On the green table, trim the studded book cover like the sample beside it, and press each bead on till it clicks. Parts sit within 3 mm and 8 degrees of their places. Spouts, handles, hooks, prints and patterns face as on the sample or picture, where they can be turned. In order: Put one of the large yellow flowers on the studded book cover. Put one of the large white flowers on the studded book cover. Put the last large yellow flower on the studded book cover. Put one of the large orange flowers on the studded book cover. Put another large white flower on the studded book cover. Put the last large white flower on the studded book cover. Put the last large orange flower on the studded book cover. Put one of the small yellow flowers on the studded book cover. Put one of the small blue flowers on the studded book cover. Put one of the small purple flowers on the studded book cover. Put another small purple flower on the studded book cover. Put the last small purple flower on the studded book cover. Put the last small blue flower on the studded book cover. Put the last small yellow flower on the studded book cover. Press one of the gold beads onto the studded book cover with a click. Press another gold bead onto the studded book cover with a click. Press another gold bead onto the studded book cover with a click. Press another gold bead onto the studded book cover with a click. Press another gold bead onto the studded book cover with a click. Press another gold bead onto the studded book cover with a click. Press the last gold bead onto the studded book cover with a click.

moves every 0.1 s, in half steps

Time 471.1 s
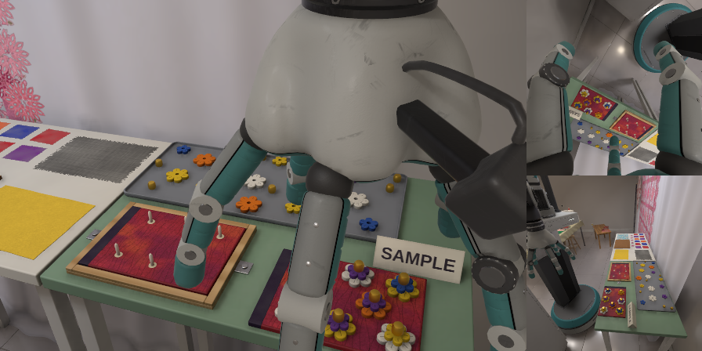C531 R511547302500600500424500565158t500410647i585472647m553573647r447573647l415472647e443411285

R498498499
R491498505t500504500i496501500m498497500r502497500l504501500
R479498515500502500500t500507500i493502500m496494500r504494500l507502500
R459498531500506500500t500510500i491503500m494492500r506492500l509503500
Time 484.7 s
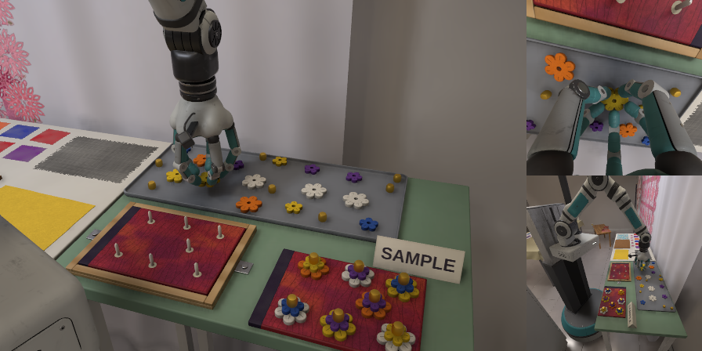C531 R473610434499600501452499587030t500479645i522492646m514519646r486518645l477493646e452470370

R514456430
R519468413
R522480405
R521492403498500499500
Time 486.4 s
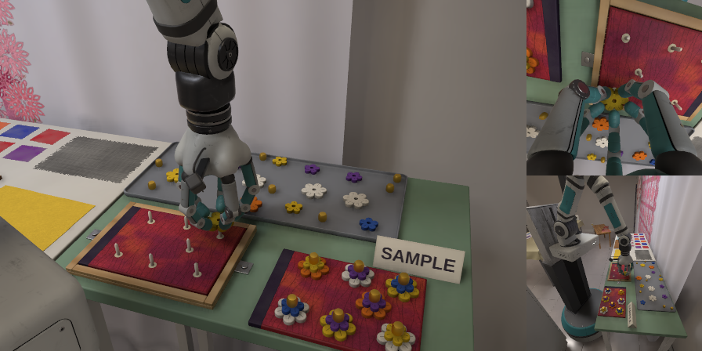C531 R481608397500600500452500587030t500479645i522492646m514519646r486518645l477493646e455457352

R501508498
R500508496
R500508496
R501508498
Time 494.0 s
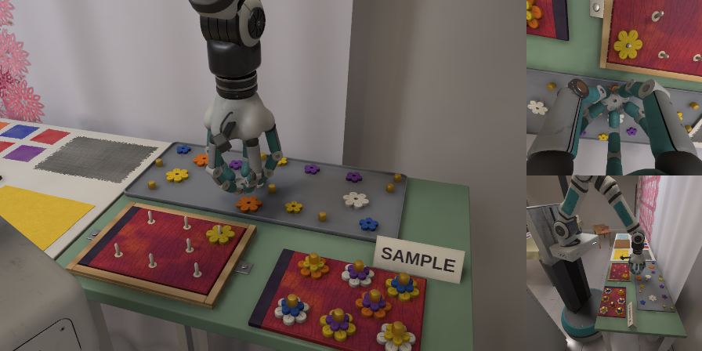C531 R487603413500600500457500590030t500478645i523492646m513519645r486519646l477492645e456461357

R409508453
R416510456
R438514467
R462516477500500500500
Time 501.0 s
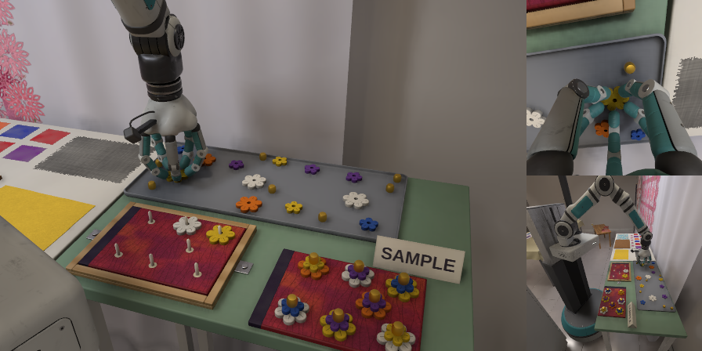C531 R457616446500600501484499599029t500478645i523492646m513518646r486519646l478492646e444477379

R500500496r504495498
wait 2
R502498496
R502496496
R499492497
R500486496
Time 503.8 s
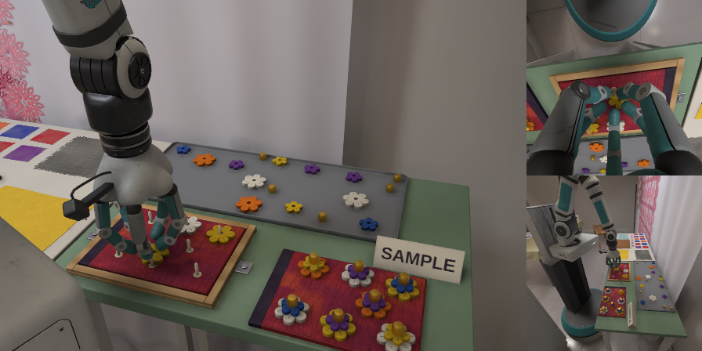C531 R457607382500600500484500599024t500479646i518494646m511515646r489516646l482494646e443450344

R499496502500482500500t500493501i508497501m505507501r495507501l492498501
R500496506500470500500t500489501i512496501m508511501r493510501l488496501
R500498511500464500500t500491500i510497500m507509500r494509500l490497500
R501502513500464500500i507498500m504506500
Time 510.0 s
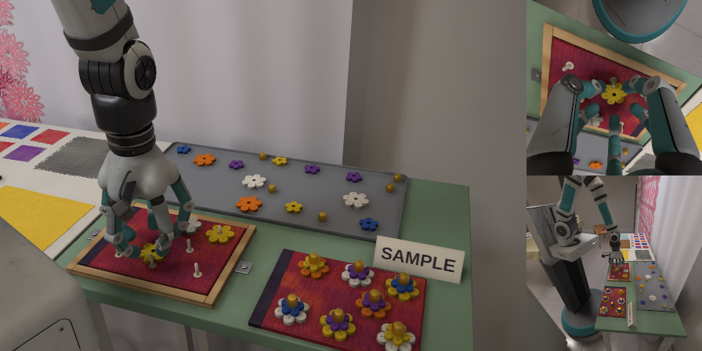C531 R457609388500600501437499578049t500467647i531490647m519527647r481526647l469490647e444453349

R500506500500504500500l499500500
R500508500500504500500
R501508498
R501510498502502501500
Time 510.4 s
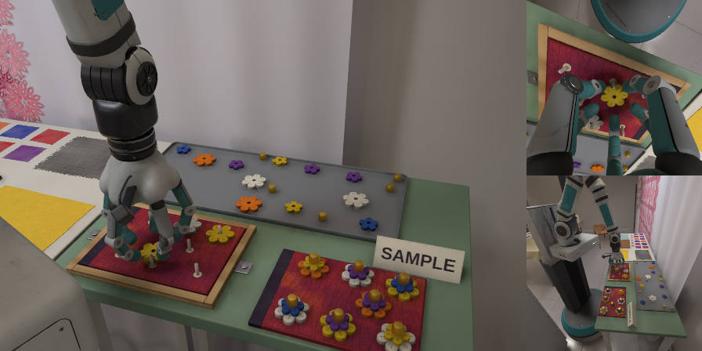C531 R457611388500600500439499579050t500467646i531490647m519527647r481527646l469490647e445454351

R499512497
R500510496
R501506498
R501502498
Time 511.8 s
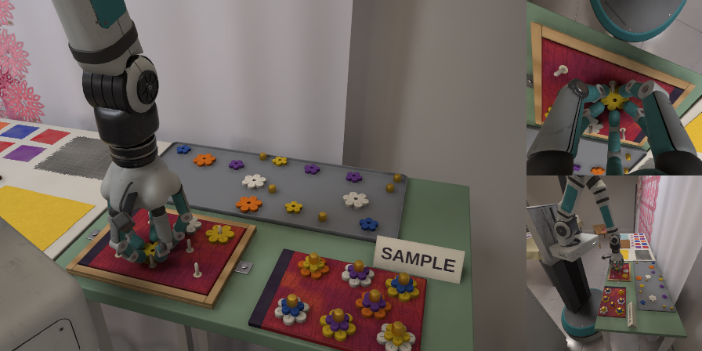C531 R457613388499600501440499580029t500477646i523493647m513517647r487519647l477493647e446455353

Ri492502497m496495497
hold
hold
hold
R501500498
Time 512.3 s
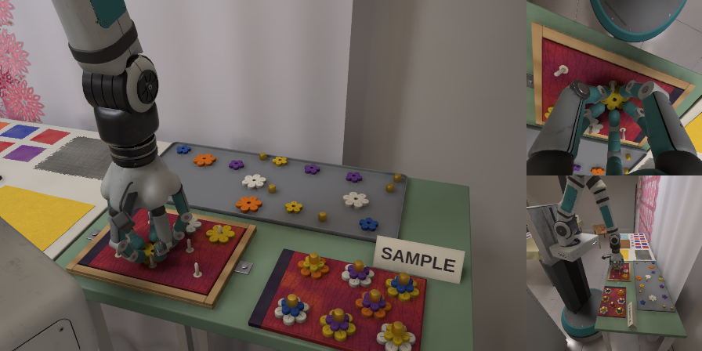C531 R457613388499600501440499580028t500478646i523494647m513517647r487518646l477494647e445455353

R501496498
R501494498
R501490498
R500486500
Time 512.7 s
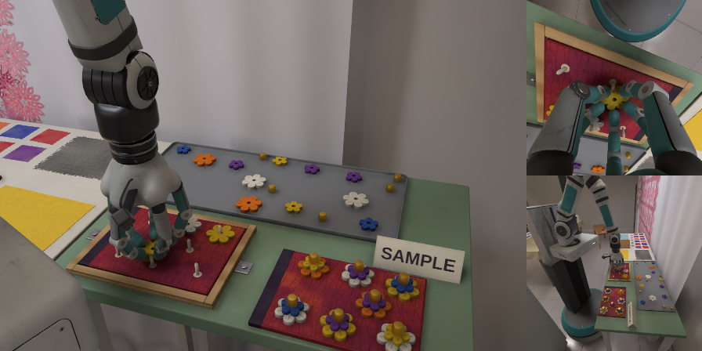C531 R457612388499600501440499580028t500478646i523494647m513517647r487518646l477494647e445455352

R498484499
R498482499
R501480498
R502480494
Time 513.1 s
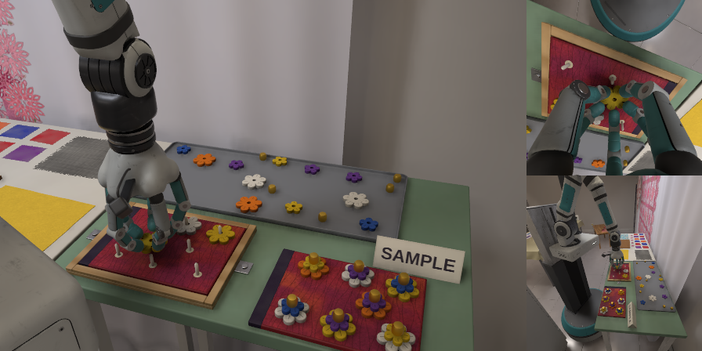C531 R457608389499600501439499580028t500478646i523494647m513517647r487518646l477494647e444453349

R502484490498500499500
R500488485
R501492483
R502496479
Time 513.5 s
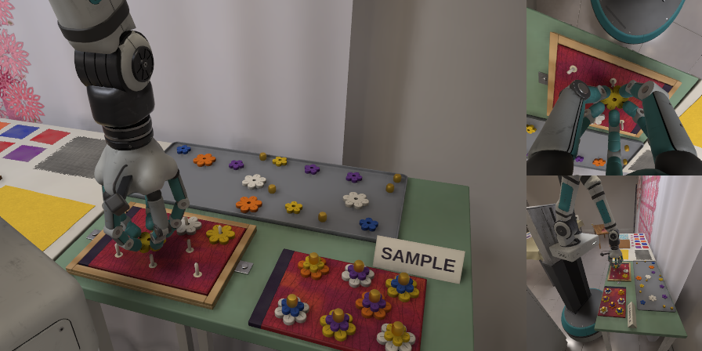C531 R457606386500600500439499580028t500478646i523494647m513517647r487518646l477494647e443451345

R502498479
R501500481
R503502488
R502502490498500499500
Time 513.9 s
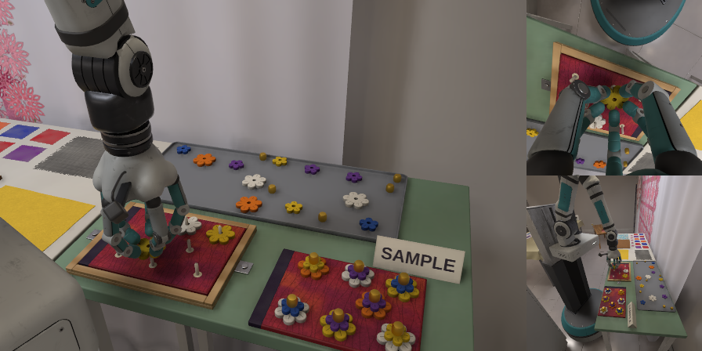C531 R457607383500600500440500580028t500478646i523494647m513517647r487518646l477494647e443450344

hold
hold
R501500498
hold
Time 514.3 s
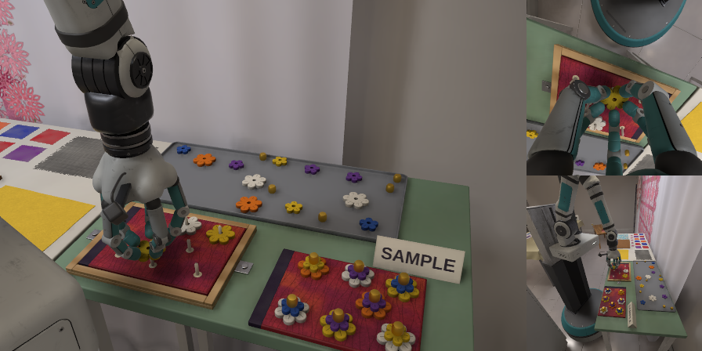C531 R457607382500600499439500580028t500478646i523494647m513517647r487518646l477494647e443451344

hold
R501500498
R500502500
R500506500
R501508498
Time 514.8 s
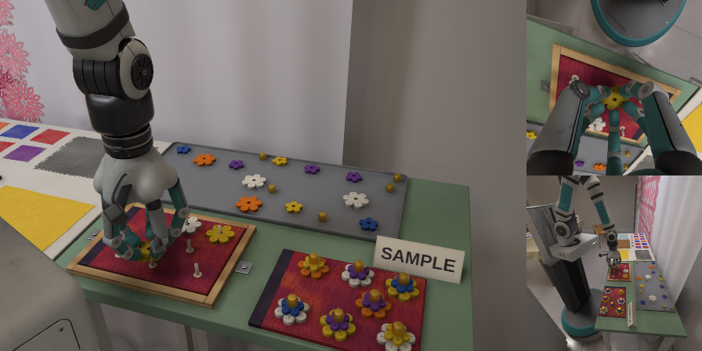C531 R457608382500600499439500580028t500478646i523494647m513517647r487518646l477494647e444451346

R501510498
R501510498
R501508498
R501508498
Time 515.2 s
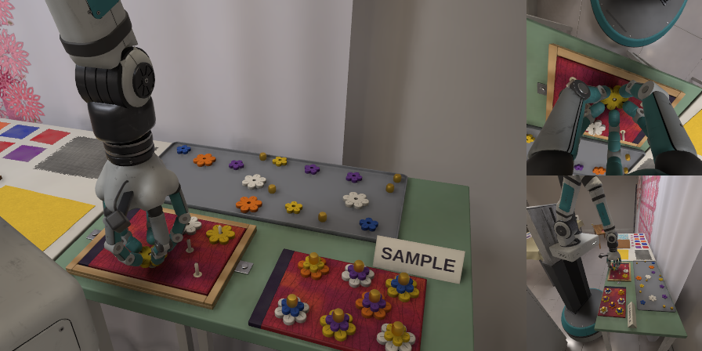C531 R457610382500600499439500580028t500478646i523494647m513517647r487518646l477494647e445452348

R501510498
R501510498
R501508498
R500508496
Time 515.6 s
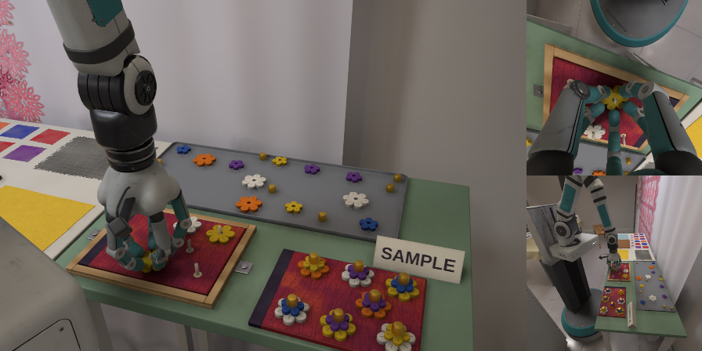C531 R457612383500600499439500580028t500478646i523494647m513517647r487518646l477494647e446454351

hold
hold
R501498498
hold
Rr503496497
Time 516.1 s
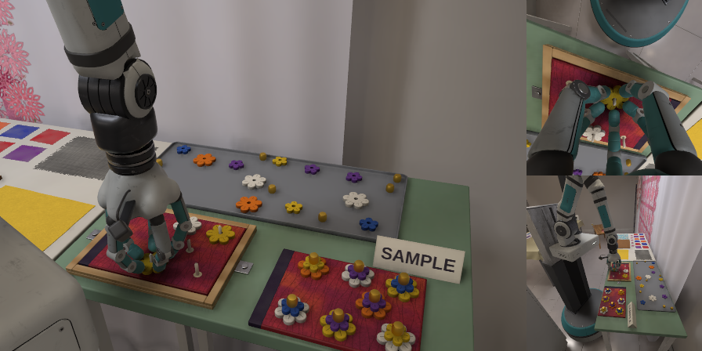C531 R457613382500600499439500580028t500478646i523494647m513517647r487518646l477494647e446454351

Rt500502499i494501498m498497498r502498498l506501498
Rt500499500i498499499m501501500r500501500l501499499
Rt500497500i501499499m503504500r498503500l498498499
Rt500496500i502498499
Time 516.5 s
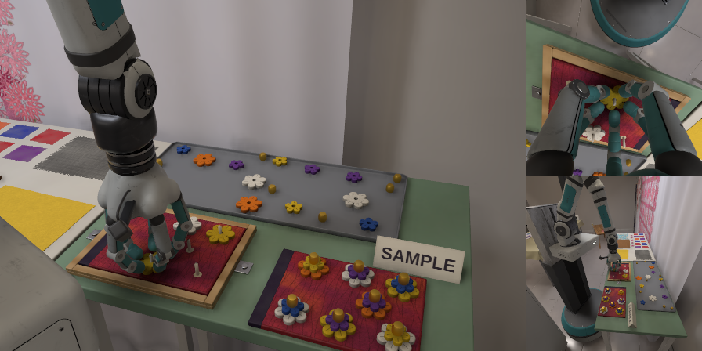C531 R457613382500600499439500580032t500476646i523493646m514519646r486519646l477492646e446454351

Rl498499500
R500496500
R500484504t500498500i502499500m501502500r499502500l498500500
R503472514m501502500r498502500l498499500
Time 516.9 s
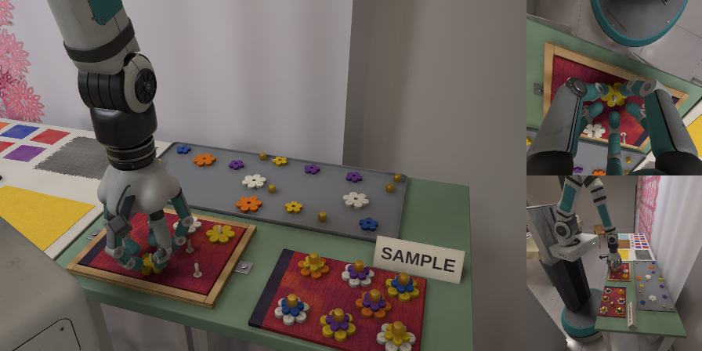C531 R457611384500600499439500580038t500473646i526491646m516522647r485522646l475492646e445454350

R505466539t500495500i505499500m503505500r497505500l495498500
R510464565500502500500t500494500i506498500m504506500r496506500l493498500
R512470585500504500500
R514480595502504501500t500497500
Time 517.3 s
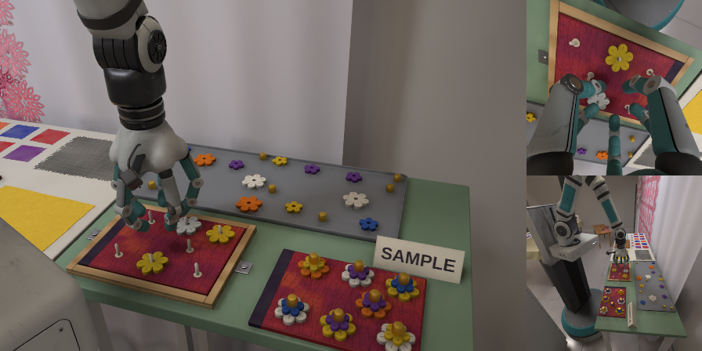C531 R460604399500600499441500581050t500467647i531490646m519527647r481527646l469490646e444453350

R515488598502504501500m501501500
R515494598
R515498599500504500500i501500500
R515500599
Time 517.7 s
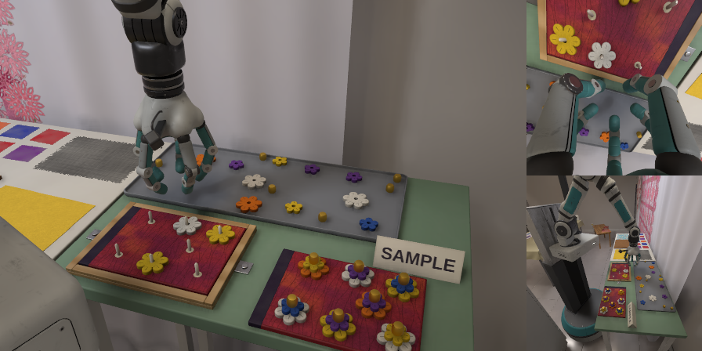C531 R463604422500600499443501582052t500466647i532489646m520528647r480528646l468490646e445460360

R513504599503504499500
R514506597503504499500
R514508597502504501500
R514512597502504501500
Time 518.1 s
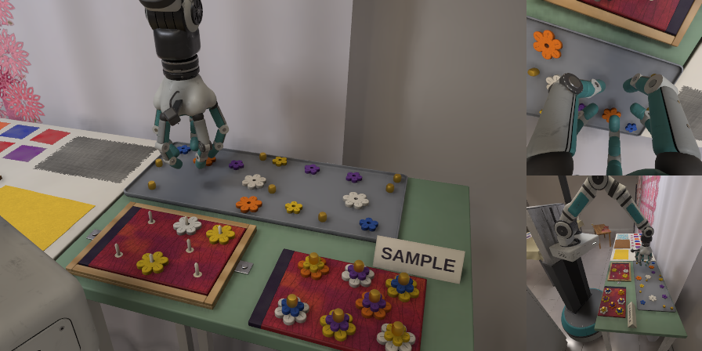C531 R466606444500600499446500584052t500466647i532489646m520527647r480528646l468490646e447470372

R512516590503504499500
R512520579503504499500
R509520556
R506520533502502501500
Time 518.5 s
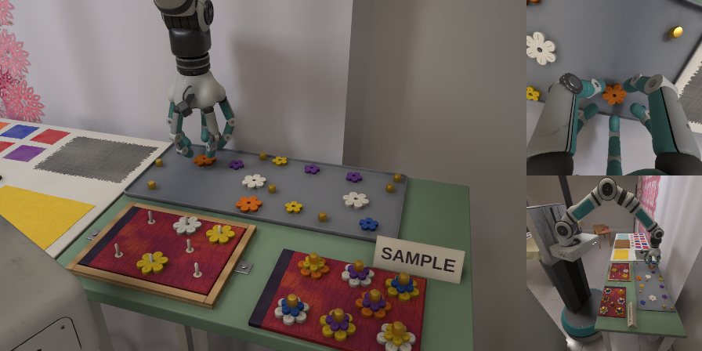C531 R468610459500600500448500585052t500466647i532489646m520528647r480528646l468490646e449482382

R501510513
hold
hold
hold
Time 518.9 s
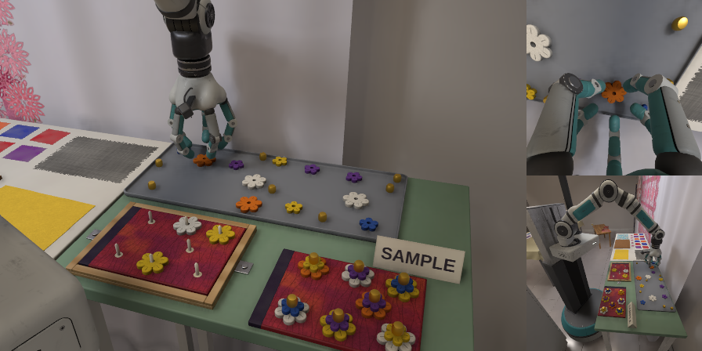C531 R468611461500600500448500586052t500466647i532489646m520527647r480528646l468490646e449485383

R502508496
R502520496502500501500
R500520496
R500514496
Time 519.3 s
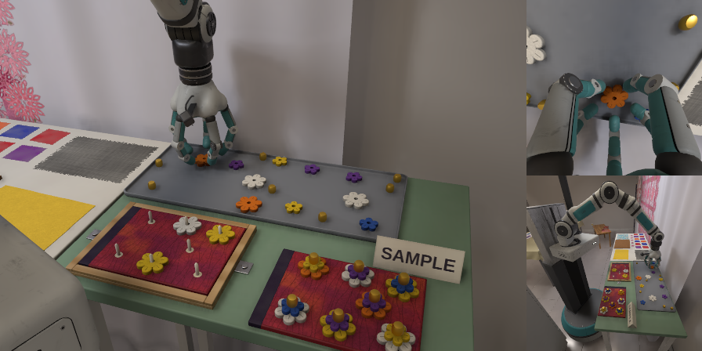C531 R468615460499600501448499586052t500466647i532489646m520527647r480528646l468490646e449486384

R499508497
R501504498
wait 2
Rt500502500i499500500m499499500r500499500l501500500
Rt500505500i496501500m497496500r502496500l504501500
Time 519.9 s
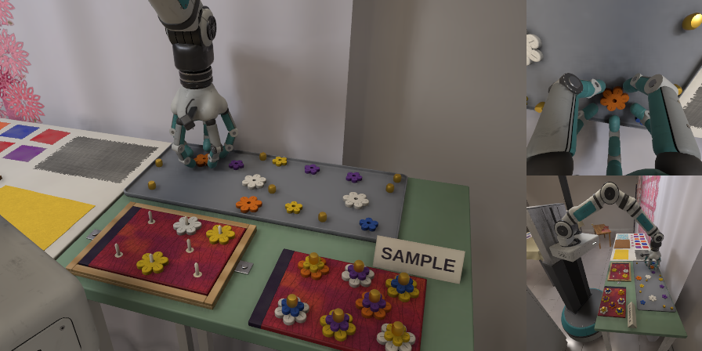C531 R468616460499600501448499586052t500466647i532489646m520527647r480528646l468490646e450487384

Rt500508500i492503500m495493500r504494500l508502500
Rt500510500i490503500m494491500r506492500l510503500
Rt500510500i489504500m494491500r507491500l511504500
Rt500505500i495502500m497495500r503497500l505502500
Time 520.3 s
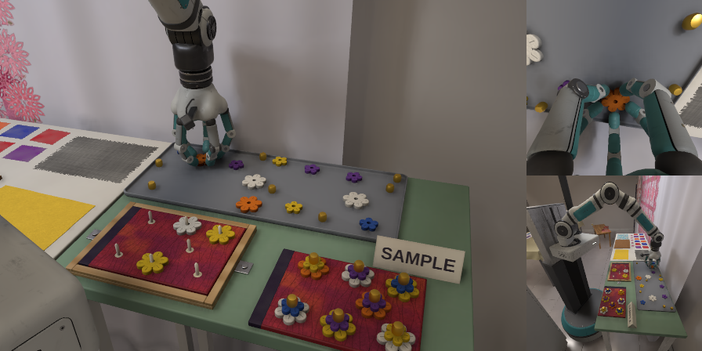C531 R468616460499600501448499586035t500476647i525492647m515520647r484522647l476492647e450487384

Rt500502499i498501499m498498499r501498499l502501499
Rt500505498i493502497m495494497r504494497l507502497
Rm495494496
R500502496
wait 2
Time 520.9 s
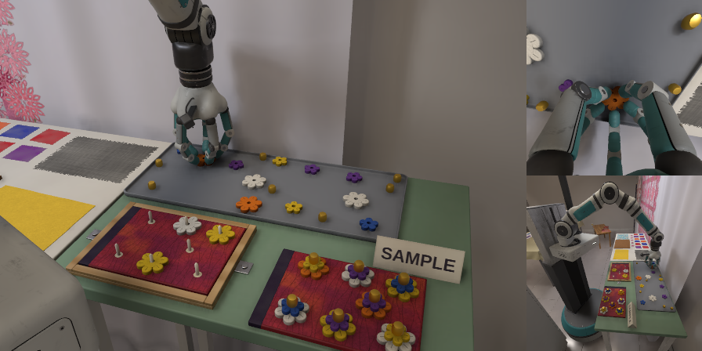C531 R468616460500600501448499585029t500479647i523493647m513518647r486519647l477493647e449487384

R500500496
hold
R499496497
R500492496
R500482496
R498470488
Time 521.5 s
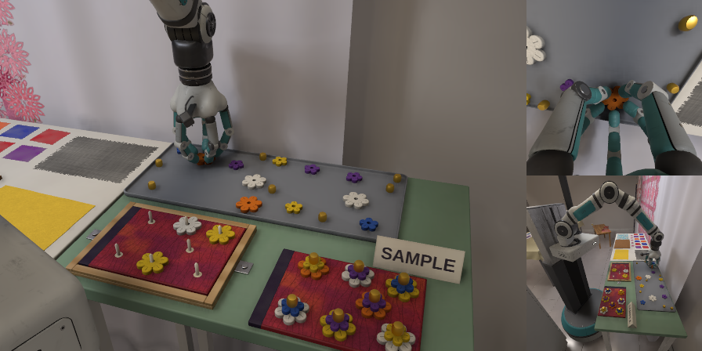C531 R468614460500600501448499586029t500479647i522493647m513518647r486519647l477493647e449486384

R492460468
R484452446
R476458423
R471468408
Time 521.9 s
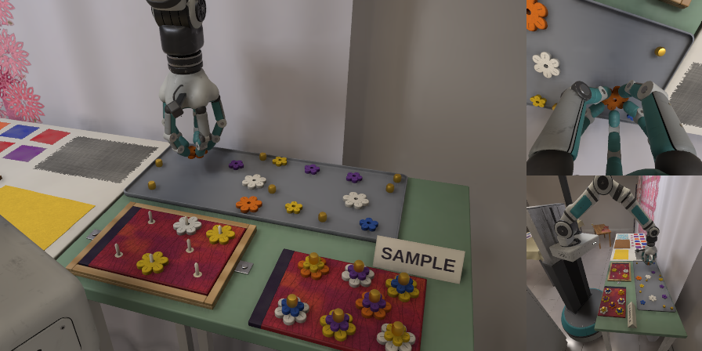C531 R465606449500600501448499586029t500479647i522493647m513518647r486519647l477493647e447474375

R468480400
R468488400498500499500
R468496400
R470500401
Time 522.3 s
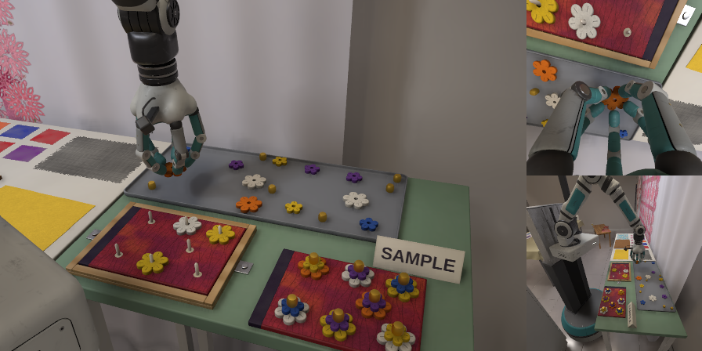C531 R458603428500600501448499586029t500479647i522493647m513518647r486519647l477493647e443462364

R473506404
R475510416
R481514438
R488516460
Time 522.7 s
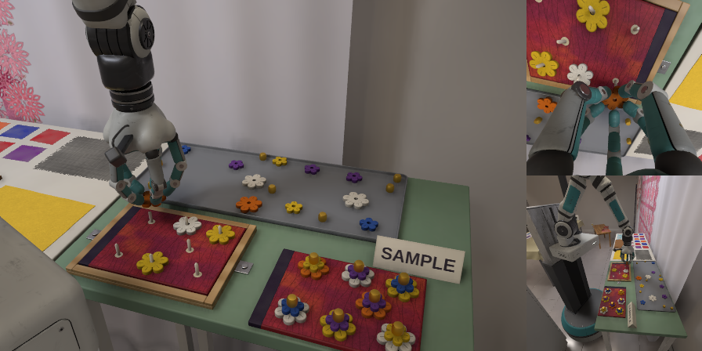C531 R452605410500600501448499586023t500481646i520494646m511515645r488517646l480494646e441456356

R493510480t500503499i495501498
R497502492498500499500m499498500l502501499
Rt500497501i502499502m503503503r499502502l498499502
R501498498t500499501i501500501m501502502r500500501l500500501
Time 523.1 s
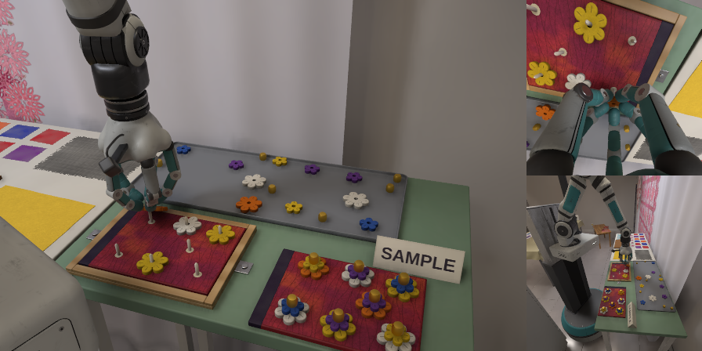C531 R451607408501600500448500586017t500483645i516495645m509512644r490514644l484495644e440457357

Rt500497501i503499502m502503502r499501502l497499502
Rt500497501i504499501m502503501r499502501l497499501
R501496498500504500500t500494501i507498501m504506501r496505501l493498501
R500496500500512500500t500491501i509497501m506508501r495507501l491497501
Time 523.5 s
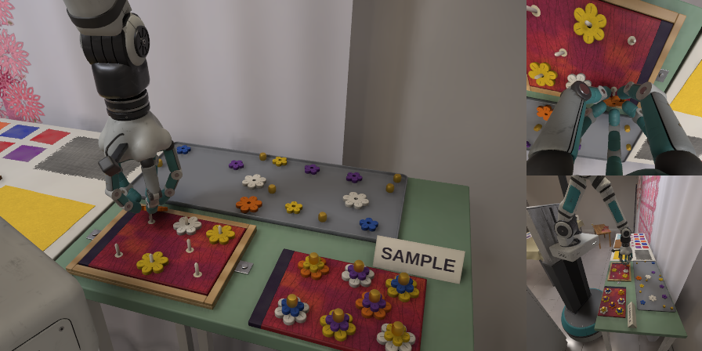C531 R452607408501600500450500587028t500478647i521493646m513518646r487518646l479493646e440457357

R498496504500522500500t500489500i510497500m507509500r493509500l489496500
R498496506500530500500t500489500i511496500m507510500r493510500l489496500
R500496506500534500500t500490500i510497500m506509500r494509500l490497500
R501496509502534501500t500494500m504506500
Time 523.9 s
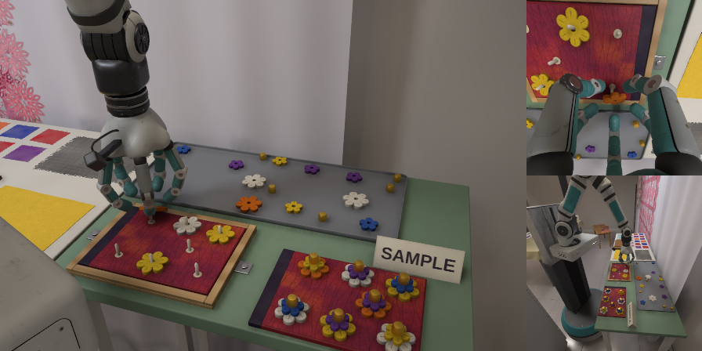C531 R451606410500600500471500596054t500465647i533489646m520528646r480528647l467489647e440457357

R502498512502534501500
R502500510500534500500r499501500
R501502507500528500500
R500504506500518500500
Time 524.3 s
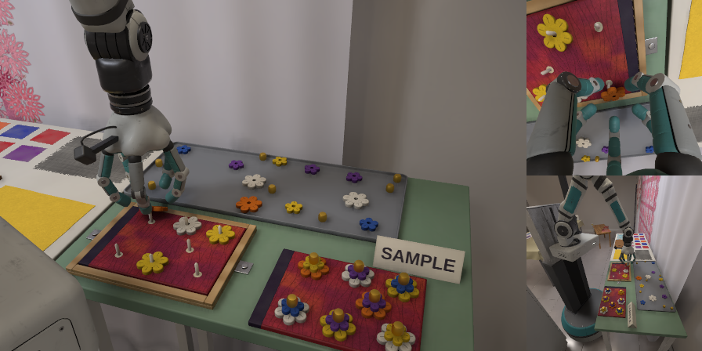C531 R452607412500600500494500600058t500463647i535489647m521530646r479530647l465489647e440458358

R500508504500510500500
R500514500
R501518498
R501522498
